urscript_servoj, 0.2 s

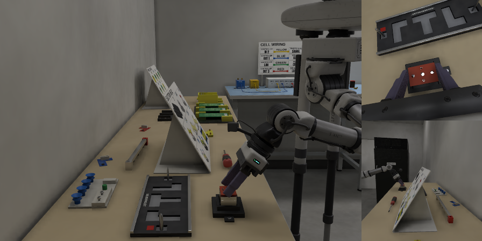R joints -70 69 77 108 102 71 9, 797 57 64, 45 -40 -80, -67 -74 -1, 59. Torso joints 631. Base. Camera 1457 671 436, -62 -75 -21, -77 64 -2
servoj([-1.2194, 1.2085, 1.3465, 1.8870, 1.7732, 1.2458, 0.1592])
rq_move(119)
set_torso([0.631])
set_base([0.000, 0.000, 0.0000])

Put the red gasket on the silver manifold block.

rq_move(84)
